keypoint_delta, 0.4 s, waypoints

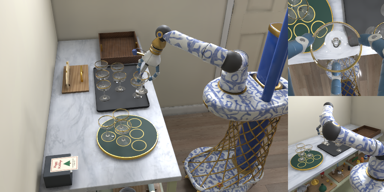R 8 876 1324, -35 94 1, 45 16 88, 72, tips 0 -49 146, 42 26 147, -30 18 146. Camera 1135, 1 60 80, 100 -1 0

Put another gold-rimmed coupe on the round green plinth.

R507531388513500502486497482t500510499i487491498m511495497
